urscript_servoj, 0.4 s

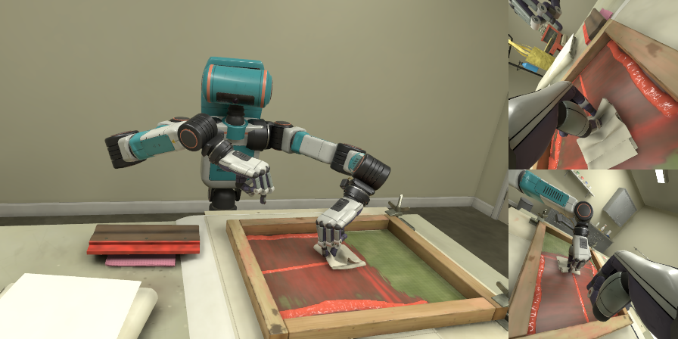R joints 105 36 -69 78 104 -57 -18, 689 -50 136, 18 30 -94, 49 80 35, 0, tips 21 45 80, 18 50 119, 6 37 87, -9 31 78, -20 32 71. L joints 103 27 -74 53 104 -73 -59, 741 125 21, 21 5 -98, -19 98 1, 0, tips 14 -41 124, 16 -61 122, 6 -38 88, -8 -31 78, -18 -32 70. Torso joints 211. Camera 1465 -302 504, -90 26 -34, 24 96 10
servoj([1.8246, 0.6232, -1.1985, 1.3606, 1.8084, -0.9995, -0.3093]) # right
rq_move(255) # right
set_thumb([0.021, 0.045, 0.080]) # right
set_index([0.018, 0.050, 0.119]) # right
set_middle([0.006, 0.037, 0.087]) # right
set_ring([-0.009, 0.031, 0.078]) # right
set_little([-0.020, 0.032, 0.071]) # right
servoj([1.7895, 0.4695, -1.2904, 0.9235, 1.8150, -1.2690, -1.0336]) # left
rq_move(255) # left
set_thumb([0.014, -0.041, 0.124]) # left
set_index([0.016, -0.061, 0.122]) # left
set_middle([0.006, -0.038, 0.088]) # left
set_ring([-0.008, -0.031, 0.078]) # left
set_little([-0.018, -0.032, 0.070]) # left
set_torso([0.211])

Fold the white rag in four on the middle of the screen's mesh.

servoj([1.8254, 0.6231, -1.1993, 1.3608, 1.8069, -0.9990, -0.3065]) # right
set_index([0.017, 0.049, 0.119]) # right
set_middle([0.006, 0.036, 0.087]) # right
servoj([1.7823, 0.4656, -1.2914, 0.9153, 1.8164, -1.2686, -1.0424]) # left
set_thumb([0.015, -0.047, 0.122]) # left
set_index([0.015, -0.062, 0.123]) # left
set_middle([0.007, -0.037, 0.087]) # left
set_ring([-0.008, -0.031, 0.077]) # left
set_little([-0.018, -0.032, 0.071]) # left
